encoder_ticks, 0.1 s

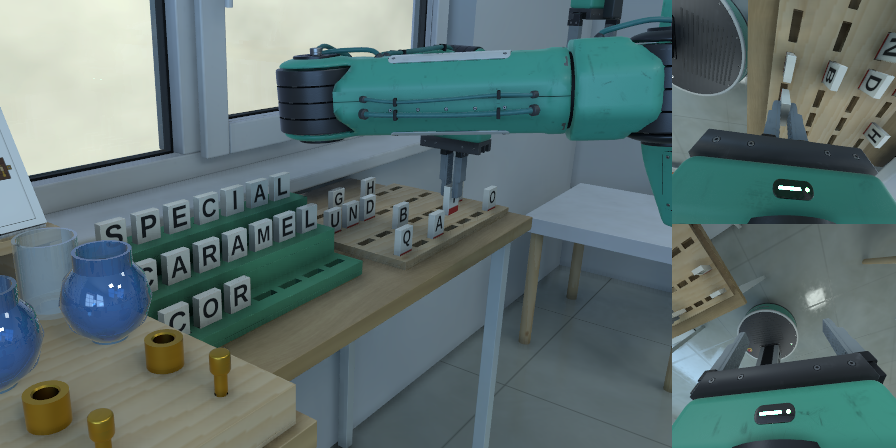R joints 115 53 -89 117 -67 101 -114, 468 -237 265, 0 0 -100, 0 -100 0, 110. L joints 84 40 -86 120 86 -92 3, 478 131 55, 0 0 -100, 97 23 0, 11. Torso joints 475. Base. Camera -266 1002 369, 73 -60 -32, -63 -78 2
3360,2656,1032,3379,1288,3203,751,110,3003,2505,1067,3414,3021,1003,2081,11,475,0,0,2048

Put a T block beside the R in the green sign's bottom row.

3358,2656,1030,3382,1285,3200,753,110,3038,2537,1091,3429,3071,976,2066,0,478,0,0,2048
